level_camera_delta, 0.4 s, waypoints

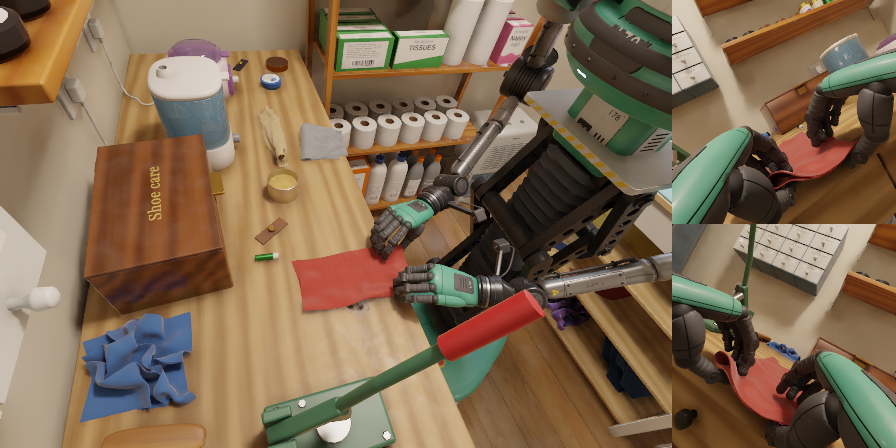R 178 608 415, -44 75 -50, -65 -65 -40, 34, tips 15 22 124, 21 70 125, 4 71 125, -13 71 122, -27 74 109. L 205 609 341, -63 75 20, 76 64 1, 10, tips 17 -41 119, 21 -62 123, 4 -70 124, -13 -71 121, -28 -73 109. Base. Camera 614, 7 78 63, 100 -10 0

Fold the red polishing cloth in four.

R504496502502500496488t500507500i500493500m500493500r500493500l500493500 L503496500499500495498t499503503i500501501m500505500r500509500l500508500
